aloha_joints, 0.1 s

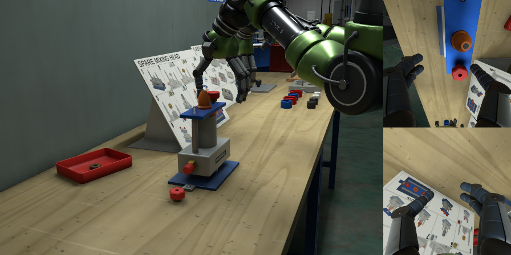R joints -9 18 96 -25 -82 -144, 615 -184 173, 0 0 -100, -86 52 0, 51, tips 0 -35 146, 12 33 147, -12 33 147. L joints -19 -1 124 -18 -87 -155, 472 125 194, 0 0 -100, 98 19 0, 92, tips 0 55 146, 12 -54 147, -12 -54 146. Torso joints 719. Base. Camera -89 862 365, 64 -72 -26, -75 -66 -3
[-0.327, -0.024, 2.167, -0.323, -1.514, -2.709, 0.73, 0.000, 0.055, 0.146, 0.012, -0.054, 0.147, -0.012, -0.054, 0.146, -0.155, 0.308, 1.676, -0.430, -1.430, -2.505, 0.40, 0.000, -0.035, 0.146, 0.012, 0.033, 0.147, -0.012, 0.033, 0.147, 0.719, 0.000, 0.000, 0.000]

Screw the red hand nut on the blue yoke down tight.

[-0.360, -0.056, 2.198, -0.375, -1.539, -2.633, 0.73, 0.000, 0.055, 0.146, 0.012, -0.054, 0.147, -0.012, -0.054, 0.146, -0.154, 0.310, 1.671, -0.430, -1.428, -2.505, 0.41, 0.000, -0.035, 0.146, 0.012, 0.034, 0.147, -0.012, 0.033, 0.147, 0.719, 0.000, 0.000, 0.000]
